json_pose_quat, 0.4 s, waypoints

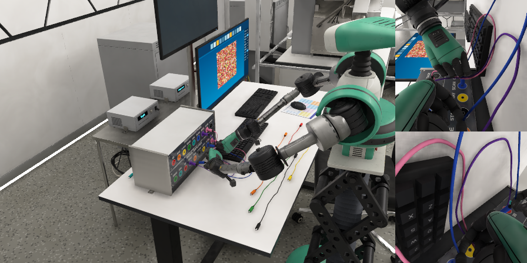R 623 -100 61, 92 -21 -33, 5 90 -43, 0, tips 17 39 107, 19 52 109, 6 45 63, -10 43 56, -22 42 51. L 607 59 67, 78 -25 -57, 10 95 -28, 0, tips 18 -40 107, 19 -52 108, 7 -45 63, -10 -43 56, -22 -42 51. Base. Camera -37 1357 1031, 41 -78 -48, -90 -43 -6
{"right": {"position": [0.623, -0.100, 0.061], "rotation": [0.544, -0.103, 0.809, -0.200], "gripper": 0.000, "thumb": [0.017, 0.039, 0.107], "index": [0.019, 0.052, 0.109], "middle": [0.006, 0.045, 0.063], "ring": [-0.010, 0.043, 0.056], "little": [-0.022, 0.042, 0.051]}, "left": {"position": [0.607, 0.059, 0.067], "rotation": [0.439, -0.018, 0.885, -0.152], "gripper": 0.000, "thumb": [0.018, -0.040, 0.107], "index": [0.019, -0.052, 0.108], "middle": [0.007, -0.045, 0.063], "ring": [-0.010, -0.043, 0.056], "little": [-0.022, -0.042, 0.051]}, "base": [0.000, 0.000, 0.000]}

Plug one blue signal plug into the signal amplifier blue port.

{"right": {"position": [0.629, -0.107, 0.062], "rotation": [0.544, -0.103, 0.809, -0.199], "thumb": [0.019, 0.048, 0.103], "index": [0.021, 0.044, 0.103], "little": [-0.021, 0.041, 0.051]}, "left": {"position": [0.607, 0.058, 0.067], "thumb": [0.018, -0.048, 0.102], "index": [0.021, -0.043, 0.103], "little": [-0.022, -0.041, 0.051]}}
